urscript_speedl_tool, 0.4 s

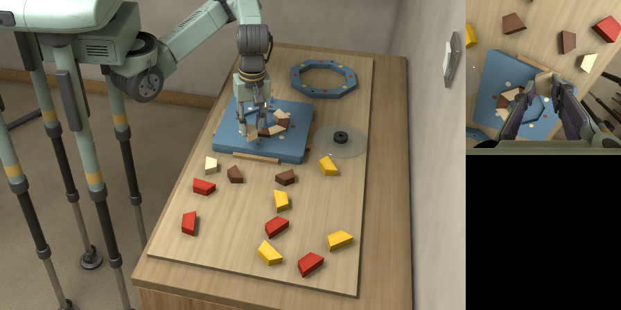R 45 796 1049, 0 100 -1, -98 0 -20, 29. Base. Camera 1771, 0 65 76, 100 0 0

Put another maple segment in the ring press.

speedl(in_tool([-0.171, -0.045, 0.040, 0.00, 0.00, -0.71]), a=5)
rq_move(215)
set_base([0.000, 0.000, 0.000])
